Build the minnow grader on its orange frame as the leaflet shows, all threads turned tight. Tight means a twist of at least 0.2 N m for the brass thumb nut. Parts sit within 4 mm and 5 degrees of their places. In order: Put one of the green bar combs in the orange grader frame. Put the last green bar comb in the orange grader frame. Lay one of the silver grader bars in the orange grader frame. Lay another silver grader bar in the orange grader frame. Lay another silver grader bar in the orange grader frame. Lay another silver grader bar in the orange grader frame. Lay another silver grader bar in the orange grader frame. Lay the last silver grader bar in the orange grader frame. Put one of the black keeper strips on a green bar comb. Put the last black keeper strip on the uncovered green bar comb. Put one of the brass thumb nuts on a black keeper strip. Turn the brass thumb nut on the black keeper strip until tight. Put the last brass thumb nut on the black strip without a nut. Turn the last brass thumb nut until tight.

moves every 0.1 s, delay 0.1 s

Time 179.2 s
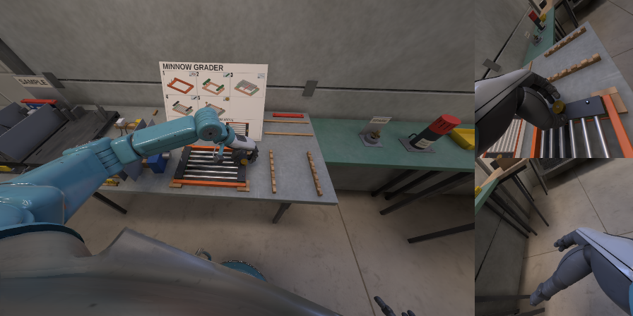C552 R607647235506549587586542471096t515488623i521606624m504606625e620562178 L507619338500600500407500463033t515478624i524429625m507429625e415577308 E518552

hold
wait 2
L499500500
hold
hold
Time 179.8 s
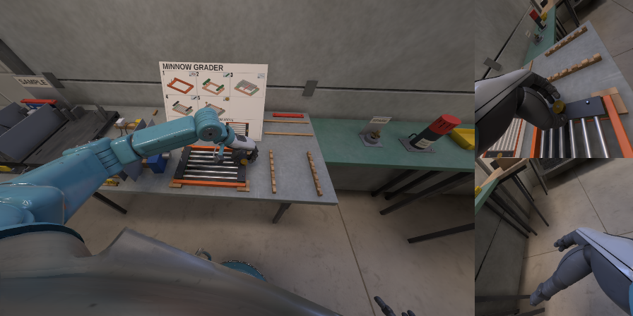C552 R606647235506549587586542471096t515488623i521606624m504606625e620562178 L506619338500600500407500463033t515478624i524429625m507429625e415577308 E518552

L500501499
hold
L500500500t500497500i500502500m500502500
Lt500495500i500504500m500504500e499496502
hold
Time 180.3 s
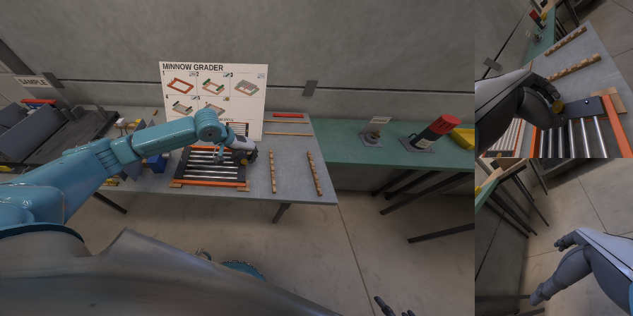C552 R607647235506549587586542471096t515488623i521606624m504606625e620562178 L506619338500600500407500463033t515477624i524429625m507430625e415577308 E518552

Lt500496500i500504500m500504500
L500500500t500496500i500504500m500504500
Lt500496500i500504500m500504500
Lt500499500i500504500m500504500
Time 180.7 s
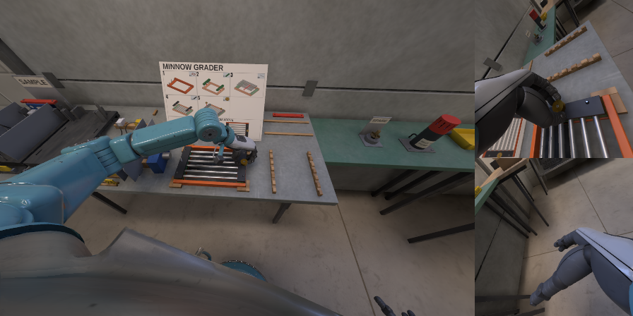C552 R607647235506549587586542471096t515488623i521606624m504606625e620562178 L506619338500600500407500463023t515472624i524434625m507434625e415576309 E518552

Lt500501500i499499500m500504500
Lt500491498i499504499m500503499
Lt501480494i498508498m499507497
L500500500500501500500t502479493i499509497
L500500500500507500500t502482494
L500500500500514500500t502482494i499510497m500508497
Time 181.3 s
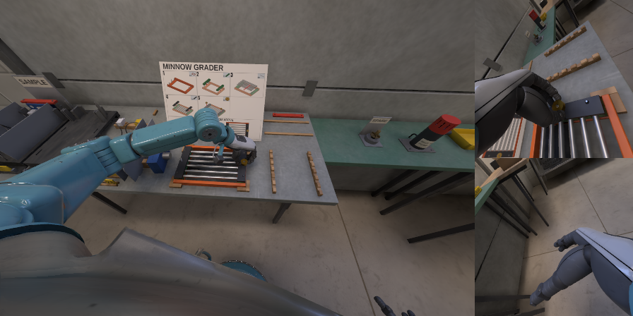C552 R607647235506549587586542471096t515488623i521606624m504606625e620562178 L506619338500600500407500464018t515469624i524435625m506437625e415576309 E518552

L500500500500520500500t501481494i498511497
L501500500500523500500
L501500500500527500500t499480493i498512497m500509496
L501500499500529500500t498477491i498513496m500509496
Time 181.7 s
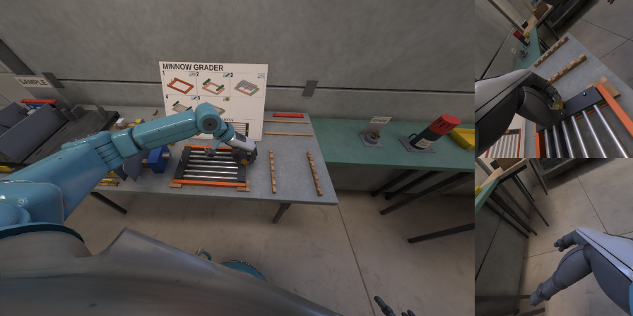C552 R607647235506549587586542471096t515488623i521606624m504606625e620562178 L506619339500600500400500493017t519469624i524435625m506439625e416574310 E518552

L500500498500530500500t496475491i498514496m500509496
L500500498500530500500t495476491
L500500498500529500500t494476491
L500500498500527501500
